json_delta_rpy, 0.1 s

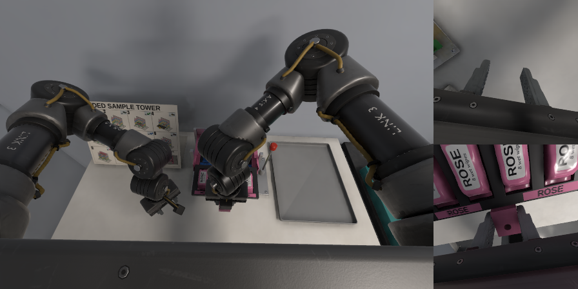R 292 -22 196, 0 0 -100, -4 -100 0, 36. L 299 180 113, 0 0 -100, -69 73 0, 51. Base. Head 1 56. Camera 122 1 771, 56 1 -83, 2 -100 0

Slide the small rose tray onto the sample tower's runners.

{"right": {"position": {"x": 14.5, "y": -0.5, "z": -0.2}, "grip": 0.18}}
